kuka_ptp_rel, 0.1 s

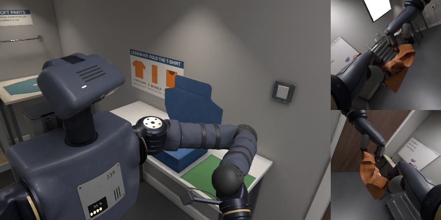R joints 93 53 -87 131 48 -46 55, 492 -47 1047, 33 29 -90, 66 60 44, 1, tips 12 35 125, 22 51 126, 2 51 127, -12 45 120, -27 49 109. L joints 80 52 -73 131 50 -52 47, 491 49 1045, 32 -29 -90, -67 60 -43, 3, tips 22 -38 124, 19 -58 126, 4 -54 125, -12 -48 120, -27 -50 109. Torso joints 647. Base. Camera 515 -214 1549, -59 68 -44, 75 66 1

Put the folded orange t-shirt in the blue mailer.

R: PTP_REL {A1 -0.03, A2 -0.13, A3 0.01, A4 -0.05, A5 -0.07, A6 -0.07, A7 0.07}
R: GRIP(0.0)
L: PTP_REL {A1 -0.03, A2 0.09, A3 0.00, A4 -0.01, A5 0.04, A6 0.09, A7 -0.07}
L: GRIP(0.0)
SET_base({forward 0.2, left 0.0, turn_left 1.60})
